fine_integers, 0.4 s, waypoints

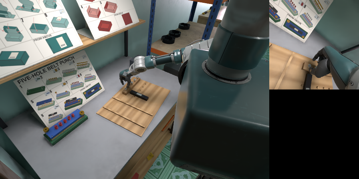R 415 -484 84, 0 0 -100, 90 -43 0, 15, tips 15 26 124, 15 68 126, 6 43 74, -10 40 66, -21 39 59. Base. Camera 141 264 736, 20 -73 -66, -96 -29 3
41478,-48359,8423,26570,16695,56,1454,1469,2597,12409,1504,6754,12579,601,4348,7419,-970,4048,6618,-2097,3921,5924,0,0,0

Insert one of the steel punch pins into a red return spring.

41277,-48775,8085,26571,16672,13,1471,1485,2631,12491,1444,6749,12577,602,4351,7476,-972,4047,6617,-2070,3924,5939,-6,1,0
